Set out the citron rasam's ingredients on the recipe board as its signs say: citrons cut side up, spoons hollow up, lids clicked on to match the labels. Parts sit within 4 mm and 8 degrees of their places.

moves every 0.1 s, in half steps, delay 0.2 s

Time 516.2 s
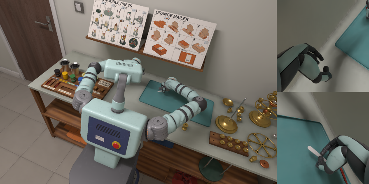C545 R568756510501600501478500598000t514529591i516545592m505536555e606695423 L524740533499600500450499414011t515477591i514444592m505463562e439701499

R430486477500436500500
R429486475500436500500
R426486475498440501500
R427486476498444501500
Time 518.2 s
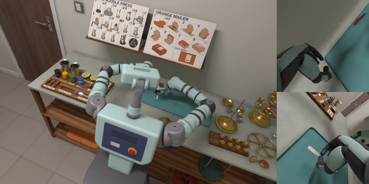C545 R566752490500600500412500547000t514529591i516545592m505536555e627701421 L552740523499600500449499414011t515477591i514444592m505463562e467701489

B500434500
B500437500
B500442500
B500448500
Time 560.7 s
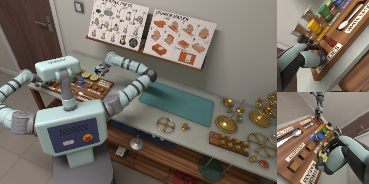C545 R446725510500600500407500536005t515527591i515552592m505536562e535688472 L340761507500600500452500412000t527435579i525406602m505466554e304718418

hold
L497496499
L499488498i499503501
L499476498
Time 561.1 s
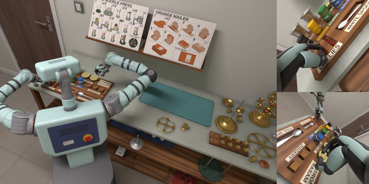C545 R446725510500600500407500536005t515527591i515552592m505536562e535688472 L339761508500600500450501414000t527435579i525406601m505466554e304718418

L501468497i499501500
L501476497
Li500499500
hold
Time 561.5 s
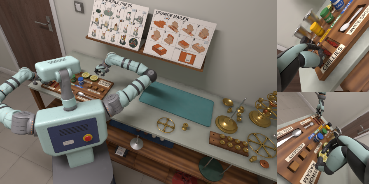C545 R446725510500600500407500536005t515527591i515552592m505536562e535688472 L339756508500600500450500414000t527435579i524409602m505466554e304716418

hold
L499476498
L495452496
L480430492
L464418485
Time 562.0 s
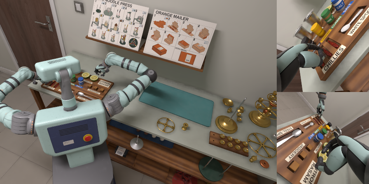C545 R446725510500600500407500536005t515527591i515552592m505536562e535688472 L339753508500600500450500413000t527435579i524408602m505466554e303713418

L452416481
L446422480
L453438483
L465456490
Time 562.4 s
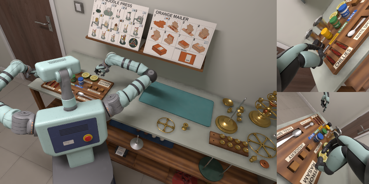C545 R446725510500600500407500536005t515527591i515552592m505536562e535688472 L329734504500600500450500413000t527435579i524408602m505466554e301705415

L481476493
hold
hold
hold
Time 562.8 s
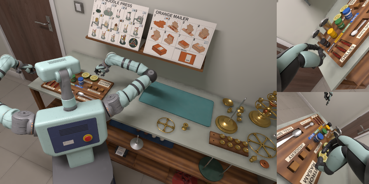C545 R446725510500600500407500536005t515527591i515552592m505536562e535688472 L324729503500600500450500413000t527435579i524408602m505466554e300702413

R501496497
hold
hold
hold
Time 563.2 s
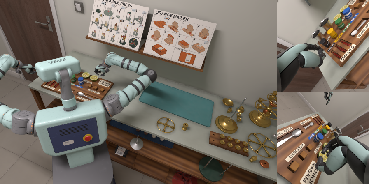C545 R446725510500600500407500536005t515527591i515552592m505536562e535688472 L324729503500600500450500413000t527435579i524408602m505466554e300702413

hold
hold
hold
hold
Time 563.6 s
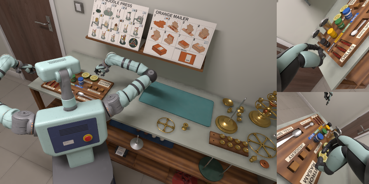C545 R446725510500600500407500536005t515527591i515552592m505536562e535688472 L324729503500600500450500413000t527435579i524408602m505466554e300702413

done
